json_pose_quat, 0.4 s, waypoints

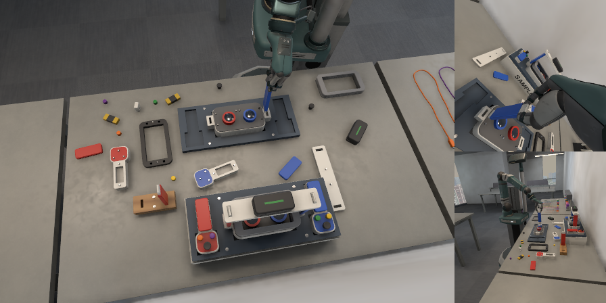R 122 432 206, 24 8 -97, -15 99 4, 9, tips 19 28 125, 19 59 126, 7 45 63. Base. Camera 232 902 826, -1 -39 -92, -100 -5 3
{"arm": {"position": [0.122, 0.432, 0.206], "rotation": [0.122, -0.074, 0.989, 0.030], "gripper": 0.009, "thumb": [0.019, 0.028, 0.125], "index": [0.019, 0.059, 0.126], "middle": [0.007, 0.045, 0.063]}, "base": [0.000, 0.000, 0.000]}

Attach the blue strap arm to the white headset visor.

{"arm": {"position": [0.111, 0.433, 0.198], "rotation": [0.119, -0.083, 0.989, 0.030], "gripper": 0.000, "thumb": [0.021, 0.048, 0.118], "index": [0.020, 0.039, 0.118]}}
